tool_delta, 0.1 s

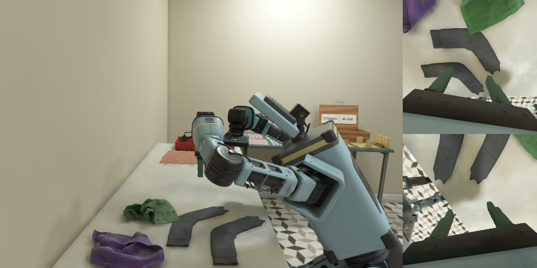R 167 367 1289, 1 100 0, -95 1 31, 76. L 19 366 1126, 0 100 -1, 30 1 95, 76. Base. Camera 597, 0 19 98, 100 -3 0

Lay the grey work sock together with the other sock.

R500500500 L500500500 B484523508
